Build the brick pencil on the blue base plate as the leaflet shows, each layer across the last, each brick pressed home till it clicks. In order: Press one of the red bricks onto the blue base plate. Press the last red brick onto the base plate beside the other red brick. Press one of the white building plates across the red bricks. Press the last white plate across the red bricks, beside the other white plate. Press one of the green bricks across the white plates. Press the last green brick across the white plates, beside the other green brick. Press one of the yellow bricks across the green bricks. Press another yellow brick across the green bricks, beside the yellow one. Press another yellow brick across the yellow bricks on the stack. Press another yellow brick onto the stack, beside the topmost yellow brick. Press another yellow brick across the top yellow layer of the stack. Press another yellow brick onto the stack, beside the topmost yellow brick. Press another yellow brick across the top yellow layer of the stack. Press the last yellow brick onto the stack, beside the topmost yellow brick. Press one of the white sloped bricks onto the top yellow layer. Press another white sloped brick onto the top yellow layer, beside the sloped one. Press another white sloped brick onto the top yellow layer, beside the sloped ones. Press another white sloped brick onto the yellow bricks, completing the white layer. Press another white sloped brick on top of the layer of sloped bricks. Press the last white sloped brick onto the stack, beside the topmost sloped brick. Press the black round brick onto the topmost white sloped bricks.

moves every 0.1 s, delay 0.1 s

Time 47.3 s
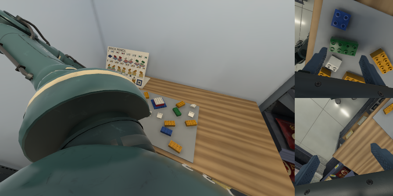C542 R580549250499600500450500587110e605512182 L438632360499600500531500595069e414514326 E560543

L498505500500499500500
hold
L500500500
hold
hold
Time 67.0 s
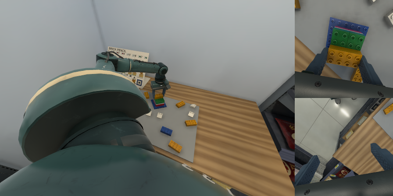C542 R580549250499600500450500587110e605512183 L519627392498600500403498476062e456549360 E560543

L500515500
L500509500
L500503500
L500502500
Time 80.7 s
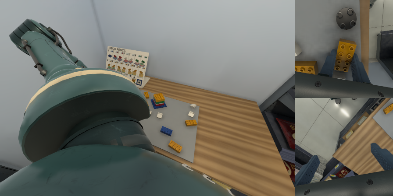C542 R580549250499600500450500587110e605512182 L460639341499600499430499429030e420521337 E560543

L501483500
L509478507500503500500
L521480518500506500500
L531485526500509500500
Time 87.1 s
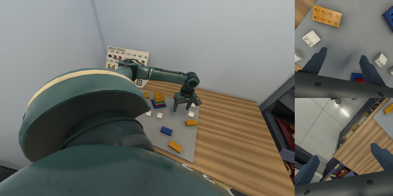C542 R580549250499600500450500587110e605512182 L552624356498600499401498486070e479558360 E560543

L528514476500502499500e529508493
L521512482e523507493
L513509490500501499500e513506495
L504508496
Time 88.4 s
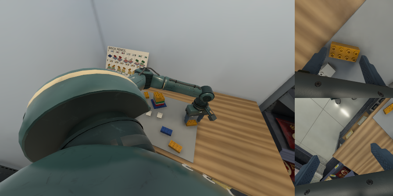C542 R580549250499600500450500587110e605512182 L566635343499600499400499490070e494566355 E560543

L499512500
L500505500
hold
L500501500
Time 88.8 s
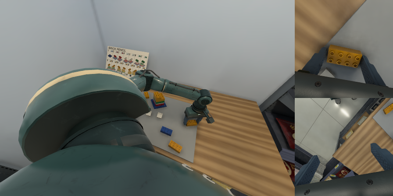C542 R580549250499600500450500587110e605512182 L566639343499600499400499490070e494567355 E560543

hold
hold
L500500500500500500460
L500500500500500500460
L500500500500500500460
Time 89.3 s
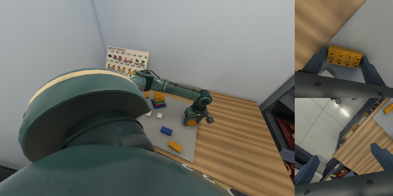C542 R580549250499600500450500587110e605512182 L566640343499600499400499490068e494567355 E560543

L500500500500500500490
L500498500500500500490
L499488501500501500490
L496477503500503500500
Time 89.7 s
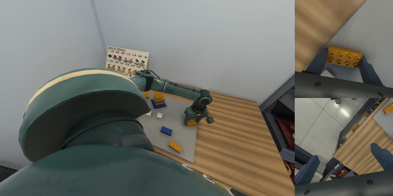C542 R580549250499600500450500587110e605512182 L566639343499600499400499490063e494567355 E560543

L488476513500512500500
L479480524500521500500
L473484529500526500500
L471484532500528500500
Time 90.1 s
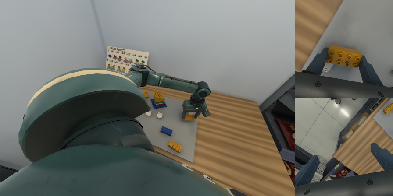C542 R580549250499600500450500587110e605512182 L561630349499600499400499508062e487562358 E560543

L471483532500529500500e470481507
L471483532500529500500
L470484533500529500500
L470485532500529500500
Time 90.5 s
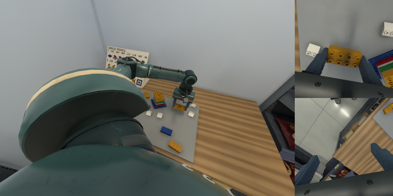C542 R580549250499600500450500587110e605512182 L548622364499600499413500550062e474554361 E560543

L470484533500530500500
L470484533500530500500
L470487533500529500500
L471493532500528500500
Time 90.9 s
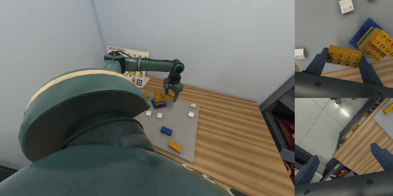C542 R580549250499600500450500587110e605512182 L534616378499600499444501583062e462549361 E560543

L477504525501522500500
L486514515501514500500
L493515506500507501500
L497511501
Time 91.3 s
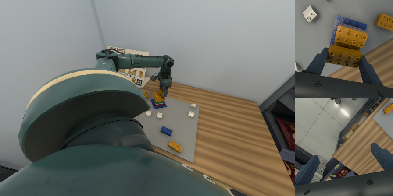C542 R580549250499600500450500587110e605512182 L525617389499600499474501596062e457547360 E560543

hold
L500502500
hold
hold
hold
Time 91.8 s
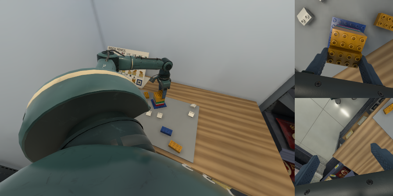C542 R580549250499600500450500587110e605512182 L524620389498600499476501597062e457548360 E560543

L499501499501500500500
L498502499
L498502500
L500502501
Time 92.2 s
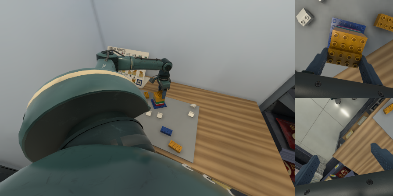C542 R580549250499600500450500587110e605512182 L523620389499600500476500597062e456548360 E560543

L500503500
L500504500
L500506500
L500509500
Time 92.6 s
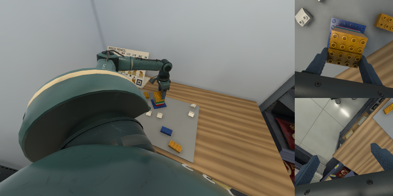C542 R580549250499600500450500587110e605512182 L523621389499600500476500597062e457549360 E560543

L500513500
L500516500
L500515500
hold
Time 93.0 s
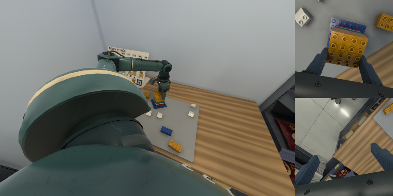C542 R580549250499600500450500587110e605512183 L524622390499600500476500597062e457549361 E560543

L500508500
L500503500
L500501500
hold
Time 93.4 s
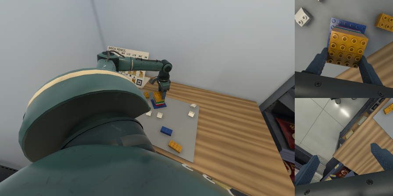C542 R580549250499600500450500587110e605512182 L523622389498600500476500597062e457549360 E560543

hold
hold
L500501500500501500510
L500501500500501500507
hold
